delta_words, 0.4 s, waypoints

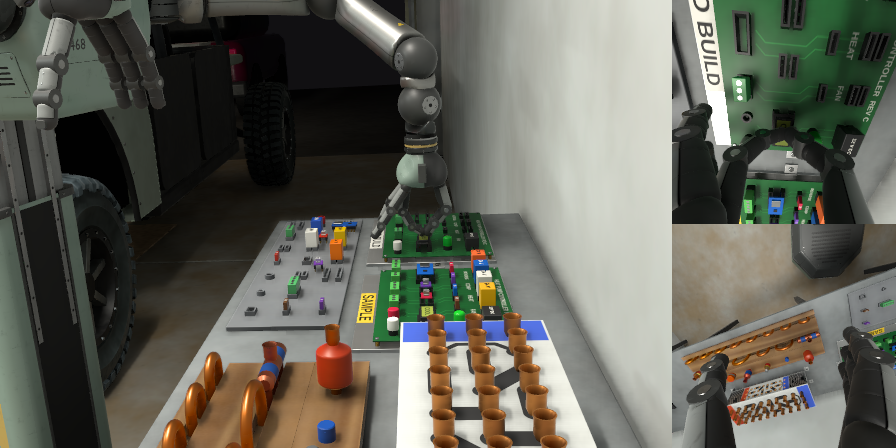R -254 74 788, 0 100 0, 37 0 93, 126, tips 0 -75 145, 23 74 147, 0 74 147, -23 74 147. L 141 396 1345, 1 100 -1, 100 -1 -9, 0, tips 0 8 143, 23 -84 142, 0 -3 143, -23 -90 139. Base. Camera 448, -2 27 96, 100 6 0

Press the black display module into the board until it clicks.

R right 4 tipaway 0t500500500i500500500m500500500r500500500 L left 8 up 22 near 2 tipleft 1 open 33t500519502i500485490m500478504r500492493 B500500500
